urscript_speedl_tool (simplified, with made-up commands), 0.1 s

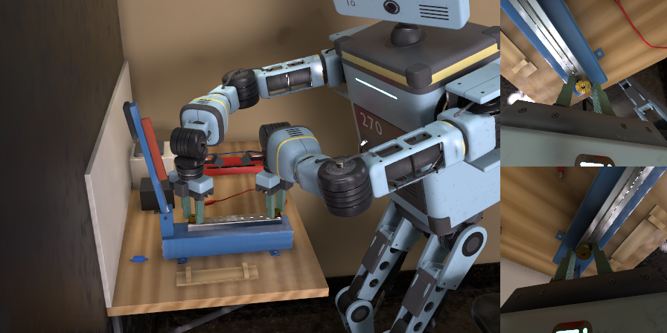R -155 711 1178, 0 100 0, 78 0 -63, 33. L 59 710 1205, 0 100 0, 63 0 78, 33. Base. Camera 811, 0 44 90, 100 1 0

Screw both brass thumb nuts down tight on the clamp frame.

right: speedl(in_tool([0.000, 0.000, 0.000, 0.00, -0.01, 0.78]), a=5)
right: rq_move(255)
left: speedl(in_tool([0.000, -0.004, -0.001, -0.01, -0.01, 0.79]), a=5)
left: rq_move(255)
set_base([0.000, 0.000, 0.00])
